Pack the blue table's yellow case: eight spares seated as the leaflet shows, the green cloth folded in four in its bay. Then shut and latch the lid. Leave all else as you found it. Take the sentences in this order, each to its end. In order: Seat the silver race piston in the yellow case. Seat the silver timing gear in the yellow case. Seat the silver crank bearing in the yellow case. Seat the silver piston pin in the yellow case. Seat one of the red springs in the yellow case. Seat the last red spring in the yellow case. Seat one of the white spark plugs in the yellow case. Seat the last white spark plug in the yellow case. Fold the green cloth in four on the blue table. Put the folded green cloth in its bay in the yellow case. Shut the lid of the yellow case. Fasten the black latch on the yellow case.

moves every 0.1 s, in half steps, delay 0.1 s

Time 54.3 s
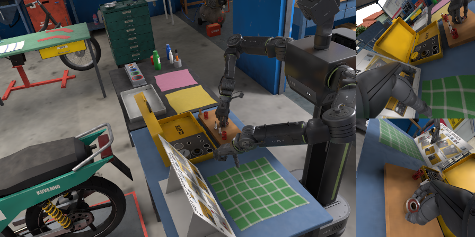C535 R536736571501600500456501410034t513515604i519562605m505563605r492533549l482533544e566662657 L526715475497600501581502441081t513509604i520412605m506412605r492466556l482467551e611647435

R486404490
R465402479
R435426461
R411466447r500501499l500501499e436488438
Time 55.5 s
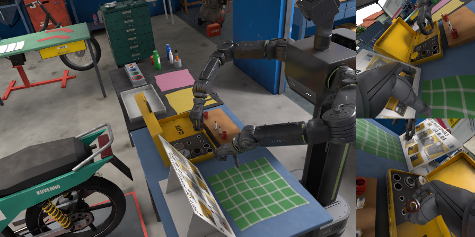C535 R499724550502600501457501410034t513515604i519562605m505563605r492535547l482535543e547661631 L526715475497600500581502441081t513509604i520412605m506412605r492466556l482467551e611648435

R389532438
R394530440
R415532452
R444534467
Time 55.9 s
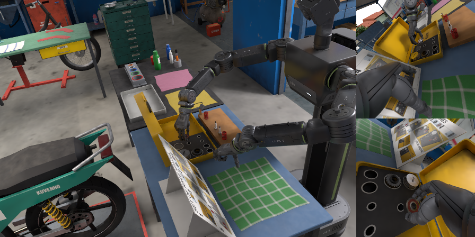C535 R480730540502600500457501410034t513515604i519562605m505563605r492535547l482535543e542667610 L526715475497600500581502441081t513509604i520412605m506412605r492466556l482467551e611647435

R471532483
hold
hold
hold
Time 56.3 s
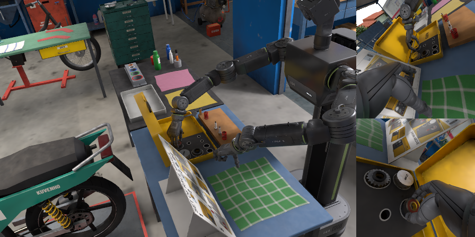C535 R473734535501600500456501410034t513515604i519562605m505563605r492535547l482535543e543672593 L526715475497600501581502441081t513509604i520412605m506412605r492466556l482467551e611647435

R503500503
hold
hold
R507498502
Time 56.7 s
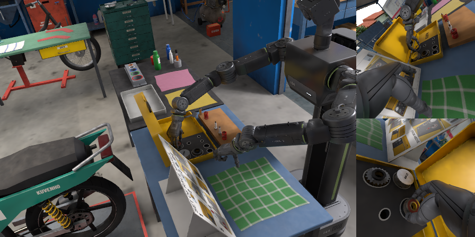C535 R472735535501600500456501410034t513515604i519562605m505563605r492535547l482535543e543672592 L526715475497600501581502441081t513509604i520412605m506412605r492466556l482467551e611647435

R510500503
hold
hold
R505504502
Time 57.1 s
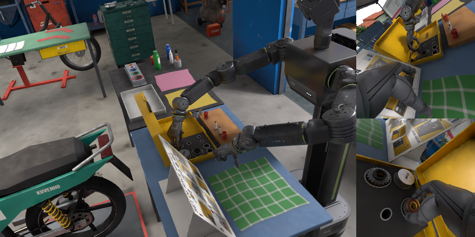C535 R473735535501600500456501410034t513515604i519562605m505563605r492535547l482535543e543673594 L526715475497600501581502441081t513509604i520412605m506412605r492466556l482467551e611647435

R505508502
R504508501
hold
hold
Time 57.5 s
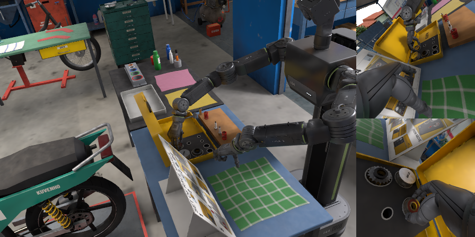C535 R473737535501600500456501410034t513515604i519562605m505563605r492535547l482535543e543673593 L526715475497600501581502441081t513509604i520412605m506412605r492466556l482467551e611647435

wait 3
R505496502t501527492m500486496r500501500
hold
R506494504
hold
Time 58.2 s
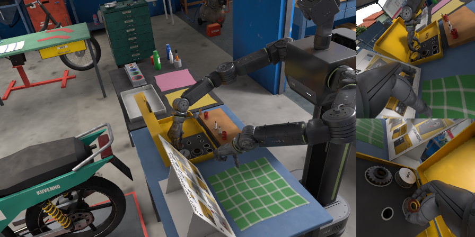C535 R473737535501600500456501410034t512515604i519562605m505563605r492536547l482535543e543673593 L526715475497600501581502441081t513509604i520412605m506412605r492466556l482467551e611647435

R505496502
hold
hold
Rt502520495i499489498m500489497
Rt500507499i500496499m500496499
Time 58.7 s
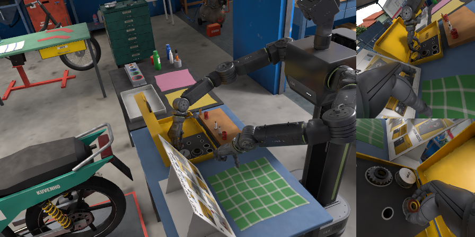C535 R473737535501600500456501410034t512515604i519562605m505563605r492536547l482535543e543673593 L526715475497600501581502441081t513509604i520412605m506412605r492466556l482467551e611647435

Rt500499500i500501500m500501500
Rt500499500
Rt500499500i500502500m500502500
Rt500499500i500503500m500502500
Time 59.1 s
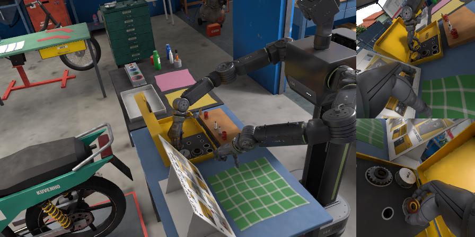C535 R473737535501600500456501410038t512513604i520564605m505565605r492536547l482535543e543673593 L526715475497600501581502441081t513509604i520412605m506412605r492466556l482467551e611647435

Rt500494500i500506500m500506500r500499501l500500501
Ri500506500m500506500r500498503
Rt501496500m500504500r500498505l501498504
Rr500500504l500499503
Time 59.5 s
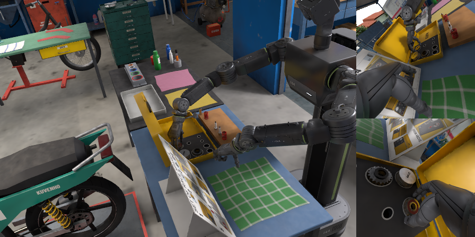C535 R473737535501600500456501410049t512508605i520569605m505570605r492534549l481535544e543673593 L526715475497600501581502441081t513509604i520412605m506412605r492466556l482467551e611647435

R505496502r500500503l501499505
R506484504
R508468512t500503500i500497500m500497500r500499504l501499503
R518454534500504500500t500509500i500491500m500491500
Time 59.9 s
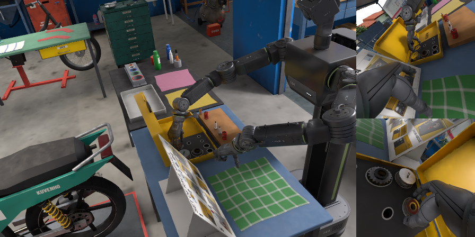C535 R473736536500600501456501410050t513508604i520570605m505571605r492534553l482533549e543673594 L526715475497600501581502441081t513509604i520412605m506412605r492466556l482467551e611647435

R531450559500508500500
R547458590500510500500t500508499i500497500m500497499r500501500e504456638
R558468609498512501500t500501500i500499500m500498500
R564476620498514501500t500503500i500496500m500496500
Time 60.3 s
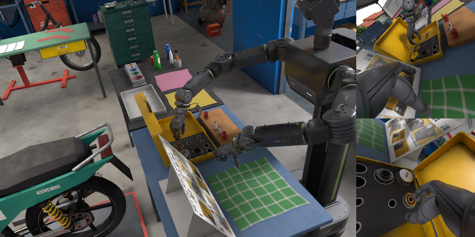C535 R477729545500600501453501412034t513517604i520563605m505563605r492534555l483533550e542668610 L526715475497600501581502441081t513509604i520412605m506412605r492466556l482467551e611647435

R564480622499514498500t500503500
R564482622499514498500t500507499m500497499
R562482622499514498500t501517496i499492498m500493497r500500498l500500498
R562482622499514498500t500501500i500499500m500499500r500499500l500500501
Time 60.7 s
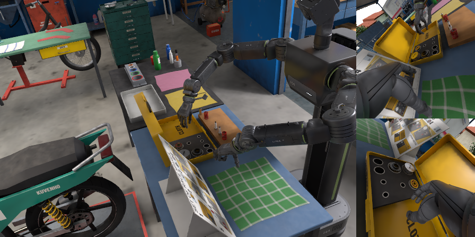C535 R487725564499600500446500416025t513521604i520559605m505559605r492534555l483533550e548662633 L526715475497600501581502441081t513509604i520412605m506412605r492466556l482467551e611647435

R562482622499514498500t501507498i500495499m500495499r500500499l500500499
R562482622501514497500t499492502i501504501m500503502r500500501l500500501
R562482620502512499500
R560482615502512499500
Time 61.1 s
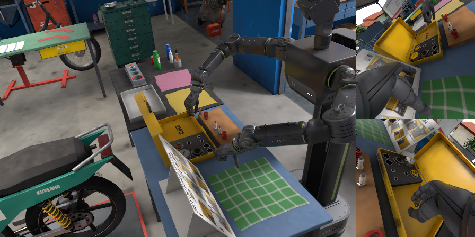C535 R497723584499600500439499421018t513525603i520556605m505556605r492534554l482533549e560659651 L526715475497600501581502441081t513509604i520412605m506412605r492466556l482467551e611647435

R554486606500512500500t500497501
R541498581499510498500
R528510554
R516512526
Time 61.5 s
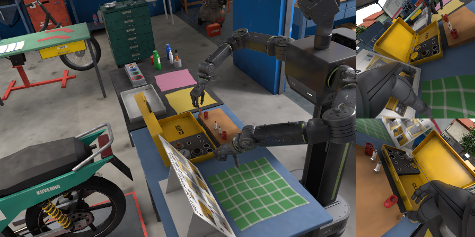C535 R505721600499600500434499424026t512520605i520559605m505559605r492534555l482533550e573657663 L526715475497600501581502441081t513509604i520412605m506412605r492466556l482467551e611647435

hold
R503502503
hold
hold
hold
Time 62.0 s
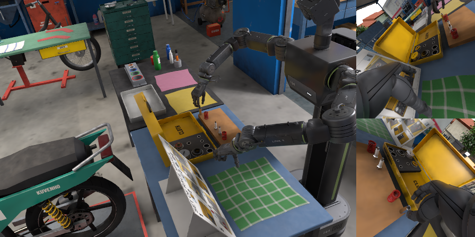C535 R506723602500600500434500425026t512520605i520559605m505559605r492534555l482533550e576657665 L526715475497600501581502441081t513509604i520412605m506412605r492466556l482467551e611647435

hold
hold
R501500497
R501500496
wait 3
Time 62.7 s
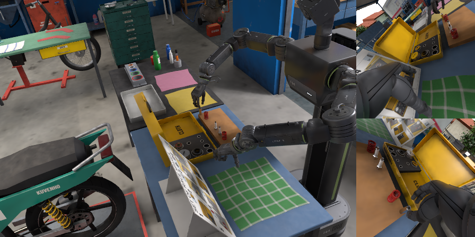C535 R505723602500600500434500425026t512520605i520559605m505559605r492534555l482533550e575657665 L526715475497600501581502441081t513509604i520412605m506412605r492466556l482467551e611647435

R500512500
R498526501
R498538501502500499500
R498540501
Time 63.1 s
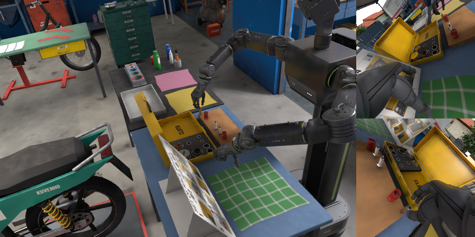C535 R505725602500600500434500425026t512520605i520559605m505559605r492534555l482533550e575657664 L526715475497600501581502441081t513509604i520412605m506412605r492466556l482467551e611647435

R500528500
R503516501
hold
hold
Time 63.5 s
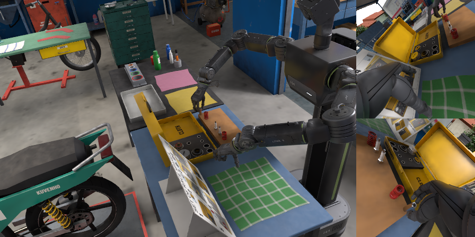C535 R505730602500600500434501425026t512520605i520559605m505559605r492534555l482533550e573659663 L526715475497600501581502441081t513509604i520412605m506412605r492466556l482467551e611647435

R502498499
Rt500506500i500495500m500495500
hold
Rt500506500i500495500m500494500
Rt500506500i500495500m500494500
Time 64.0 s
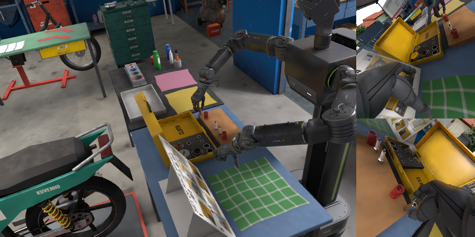C535 R505730602500600500434501425017t512525605i520555605m505554606r492534555l482533550e573659663 L526715475497600501581502441081t513509604i520412605m506412605r492466556l482467551e611647435

Rt500505500i500495500m500495500
Rt500505500i500495500m500494500
Rt500501500i500494500m500498500
Rt500502499i500497500
